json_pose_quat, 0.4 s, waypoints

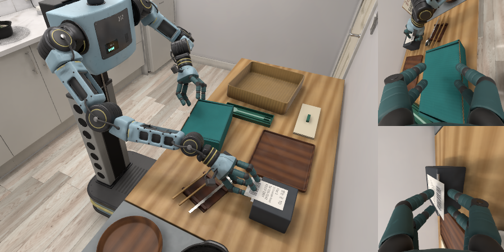R 770 -260 77, 91 -3 -41, -41 2 -91, 24, tips 18 -20 131, 19 20 131, -19 20 131, -19 -20 131. L 460 -13 154, 52 -58 -63, -81 -11 -57, 53, tips 19 35 131, 19 -35 131, -19 -35 131, -19 35 131. Base. Camera 810 -779 730, -33 69 -65, 90 43 0
{"right": {"position": [0.770, -0.260, 0.077], "rotation": [0.379, -0.583, 0.604, -0.391], "gripper": 0.024, "thumb": [0.018, -0.020, 0.131], "index": [0.019, 0.020, 0.131], "middle": [-0.019, 0.020, 0.131], "ring": [-0.019, -0.020, 0.131]}, "left": {"position": [0.460, -0.013, 0.154], "rotation": [0.002, 0.609, -0.666, 0.430], "gripper": 0.053, "thumb": [0.019, 0.035, 0.131], "index": [0.019, -0.035, 0.131], "middle": [-0.019, -0.035, 0.131], "ring": [-0.019, 0.035, 0.131]}, "base": [0.000, 0.000, 0.000]}

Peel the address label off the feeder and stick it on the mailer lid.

{"right": {"position": [0.771, -0.260, 0.079], "gripper": 0.011, "thumb": [0.018, -0.011, 0.131], "index": [0.019, 0.013, 0.131], "middle": [-0.019, 0.014, 0.131], "ring": [-0.019, -0.012, 0.131]}, "left": {"gripper": 0.054, "middle": [-0.019, -0.034, 0.131]}}
